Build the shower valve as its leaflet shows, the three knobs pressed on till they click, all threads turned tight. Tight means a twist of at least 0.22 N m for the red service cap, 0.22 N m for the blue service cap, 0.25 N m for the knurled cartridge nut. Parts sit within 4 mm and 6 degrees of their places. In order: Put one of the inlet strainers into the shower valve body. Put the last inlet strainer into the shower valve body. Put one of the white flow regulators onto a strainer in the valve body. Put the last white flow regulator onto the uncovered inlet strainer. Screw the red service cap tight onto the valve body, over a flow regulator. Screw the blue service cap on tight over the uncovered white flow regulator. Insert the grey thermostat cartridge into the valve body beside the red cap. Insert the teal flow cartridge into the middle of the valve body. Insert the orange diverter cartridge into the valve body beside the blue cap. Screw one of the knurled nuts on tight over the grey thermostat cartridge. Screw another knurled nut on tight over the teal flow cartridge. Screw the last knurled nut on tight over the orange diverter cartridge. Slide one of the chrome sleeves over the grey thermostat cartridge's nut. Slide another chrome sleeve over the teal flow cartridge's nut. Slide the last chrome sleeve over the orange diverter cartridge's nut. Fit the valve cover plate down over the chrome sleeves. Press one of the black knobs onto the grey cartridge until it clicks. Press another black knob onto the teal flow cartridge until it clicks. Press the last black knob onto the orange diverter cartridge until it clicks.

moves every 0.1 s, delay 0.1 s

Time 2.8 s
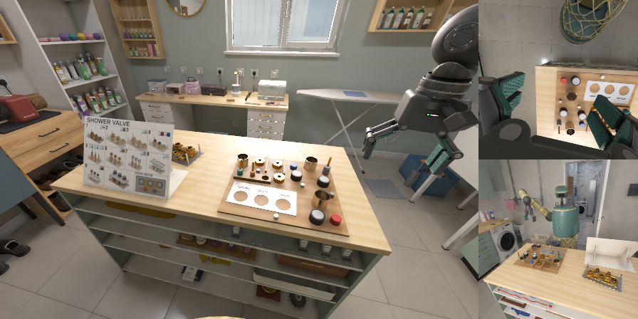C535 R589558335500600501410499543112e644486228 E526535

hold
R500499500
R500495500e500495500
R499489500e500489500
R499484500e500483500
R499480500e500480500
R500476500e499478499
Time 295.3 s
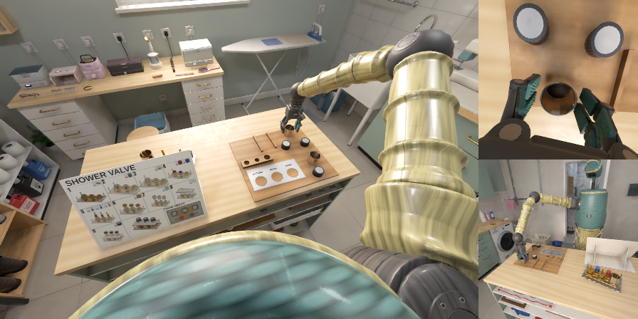C550 R571674457500600500401500488072e606543367 E484550

R499499500500500500477
hold
hold
hold
hold
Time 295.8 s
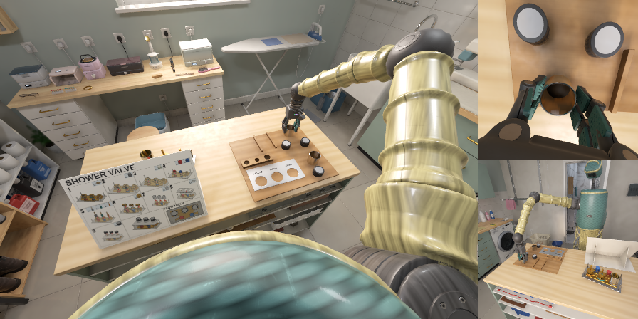C550 R571674457500600500401500488054e606543367 E484550

R499500499500500500492
hold
hold
R500491500500500500504
R500480500
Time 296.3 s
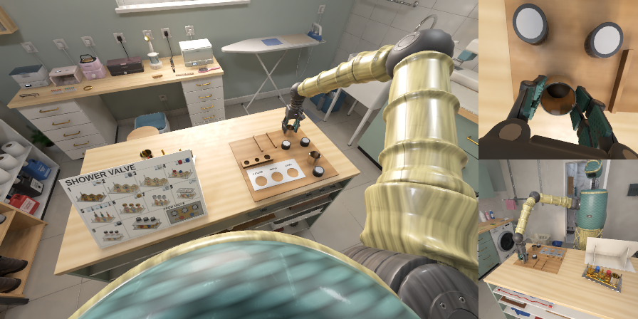C550 R571674457500600500401500488054e606543367 E484550

R499464499
R499454498
R499449499e509475487
R499450500e509477487
R498457500e505479489
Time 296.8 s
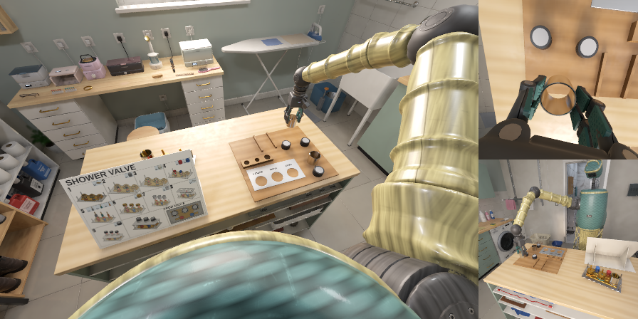C550 R571653457500600500401500488054e609532362 E484550

R493466498e501483492
R481478493
R469488489
R455495485
R444499482e476486505
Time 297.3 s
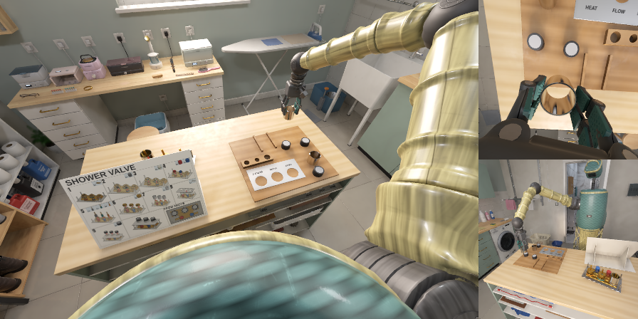C550 R562640453500600500401500488054e608523359 E484550

R437499479e473487506
R435499478e469487507
R435499478e465487507
R436499478e463488507
R435499478e462489506
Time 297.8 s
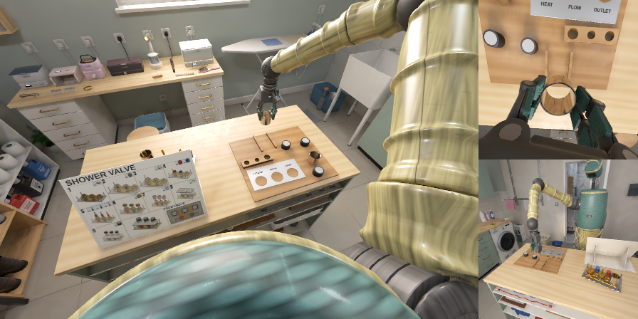C550 R528640441500600500401500488054e592515362 E484550

R435499478e460491506
R435499478e458492505
R435499478e457493504
R436499478501500500500e456495504
R435500478e455497503
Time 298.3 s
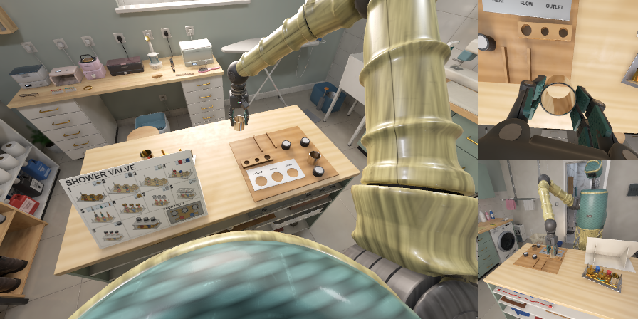C550 R494640429500600500401500488054e569510365 E484550

R435500478e453498501
R435500478e453500500
R435499479e453501499
R435499479e452503498
R436500478e452504496
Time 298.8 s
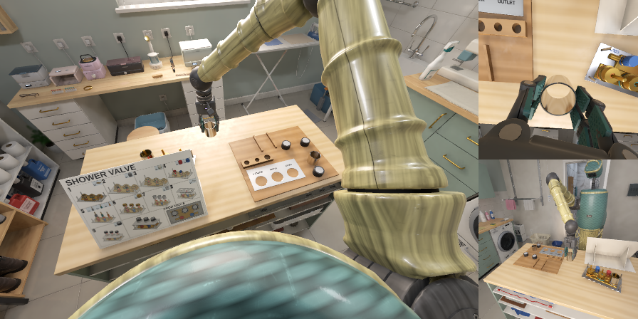C550 R459640416501600500401501488054e543509365 E484550

R435500478e452506495
R435499478e452508493
R436499478e453509492
R440500479e456510491
R446500482e460511491
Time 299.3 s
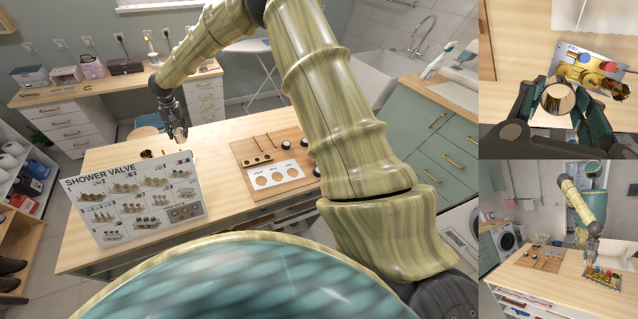C550 R425640404501600500401500488054e517513361 E484550

R454501485e467511492
R463503487e472510493
R476514492e479514497
R487524495e486517501
R495529499e491518504
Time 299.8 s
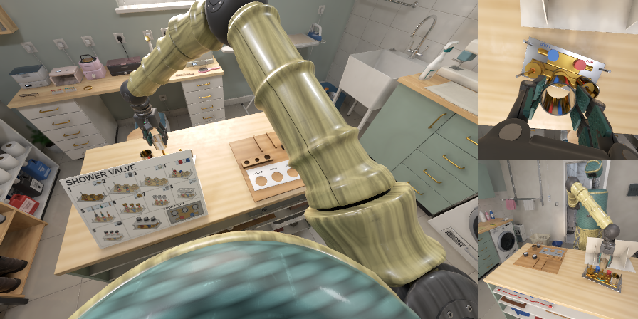C550 R405644397500600500401500488054e499519357 E484550

R499529500e492518505
R501523500e495514504
R501515499e497508502
R500507500e498504501
Re499501500
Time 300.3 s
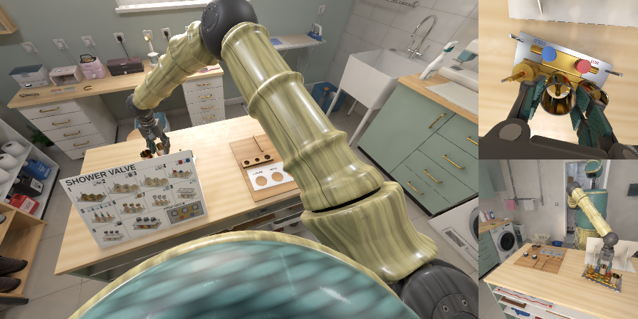C550 R404656396500600500401500488054e495528359 E484550

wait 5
R501500500
hold
hold
hold
R500504501
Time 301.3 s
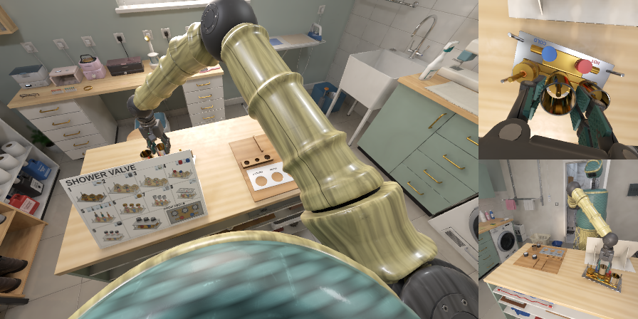C550 R405657396500600500401500488054e495528359 E484550

R500509501499500500500
R500511501
R500510501
R500510500
R499511499
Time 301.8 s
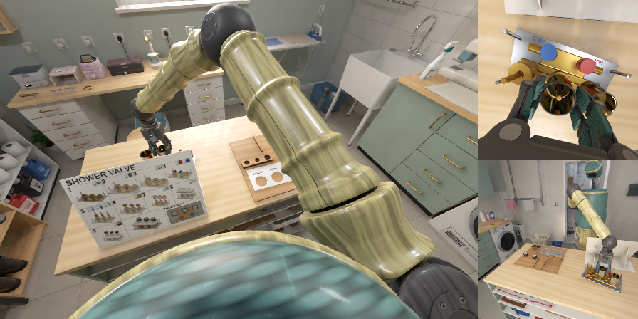C550 R405661397500600499401500488054e494531360 E484550

R499515499e498512503
R499518499
R500512500
hold
hold
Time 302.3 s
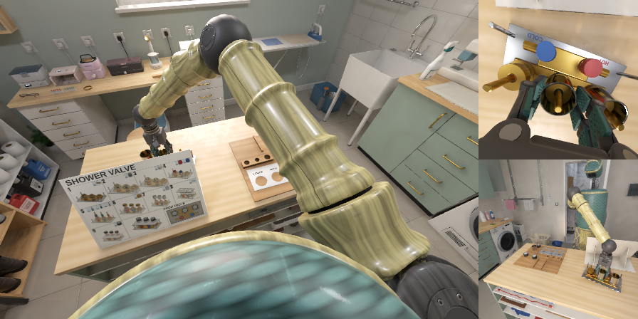C550 R404667397500600499401500488054e493536361 E484550

R500501500500500500513
hold
hold
hold
hold
hold
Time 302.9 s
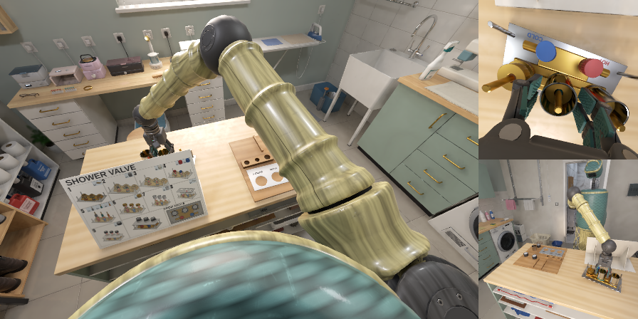C550 R404668397500600499401500488067e493536361 E484550

hold
R500489499
R502476499
R509463500
R519457500500500500505e524466498
R536460501e536463501
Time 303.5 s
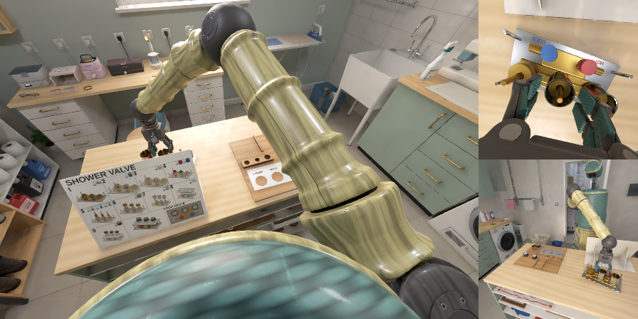C550 R406659397500600499401500488067e496529360 E484550

R551469501499501500500e544462501
R562481501e548467502
R567491501500501500500e551473503
R570497501500501499500e551478503
R571499501499501499500e551480501
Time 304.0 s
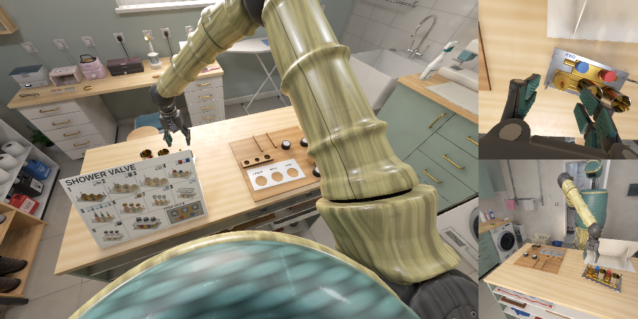C550 R432645398499600500401499489072e519511361 E484550

R571500501499501499500e550483499
R570500501e551485498
R570500500500501499500e551487496
R570500500e551488495
R570500500499502500500e551490493
